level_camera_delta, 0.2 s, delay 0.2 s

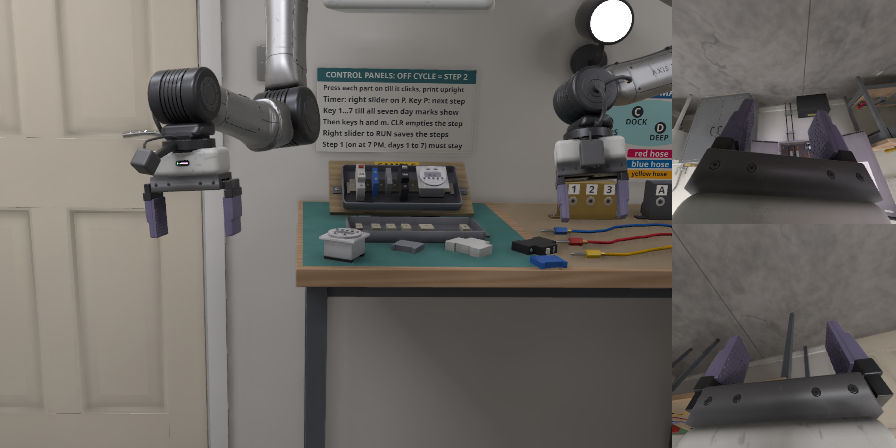R -185 237 949, 7 99 -10, -98 9 17, 94. L 378 223 1029, 4 92 -39, 97 -13 -22, 68. Base. Camera 377, 0 24 97, 100 -2 0

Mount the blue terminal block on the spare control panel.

R500500500 L503518551493553471500 B500500500
